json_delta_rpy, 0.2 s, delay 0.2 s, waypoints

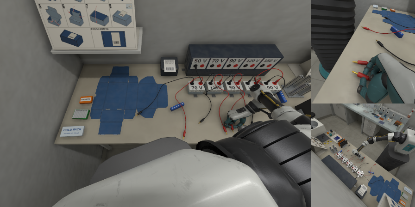R 134 -516 -5, -42 21 -88, 44 90 0, 0, tips 18 38 104, 19 58 105, 7 44 63, -10 41 57, -22 41 52. Base. Head -20 60. Camera 53 -29 714, 46 -17 -87, -34 -94 0

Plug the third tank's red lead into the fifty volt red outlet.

{"arm": {"position": {"x": 0.5, "y": 0.1, "z": -0.3}, "thumb": {"thumb_x": 2.2, "thumb_y": 18.2, "thumb_z": -9.6}, "index": {"index_x": 3.0, "index_y": -16.0, "index_z": -8.6}, "middle": {"middle_x": 0.0, "middle_y": 0.7, "middle_z": -0.3}, "ring": {"ring_x": -0.4, "ring_y": 2.4, "ring_z": -1.4}, "little": {"little_x": 0.4, "little_y": 0.0, "little_z": -0.2}}, "base": {"forward": 0.1, "left": 0.3, "turn_left": 0.0}}
